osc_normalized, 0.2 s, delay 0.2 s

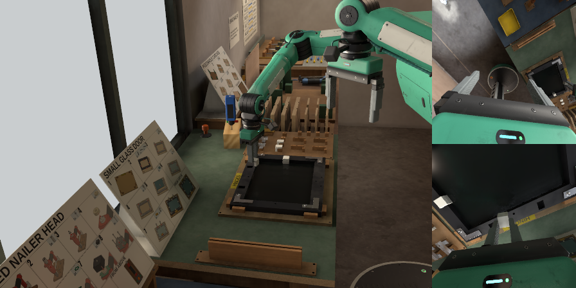R 648 -138 90, 0 0 -100, 51 86 0, 23. L 463 422 466, -1 0 -100, 56 -83 0, 110. Base. Camera 746 1369 821, 2 -91 -41, -100 0 -6

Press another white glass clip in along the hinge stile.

[0.015, 0.027, -0.084, -0.004, 0.010, 0.099, 1.00, 0.000, 0.000, 0.000, 0.000, 0.000, 0.000, -1.00, 0.000, 0.000, 0.000]
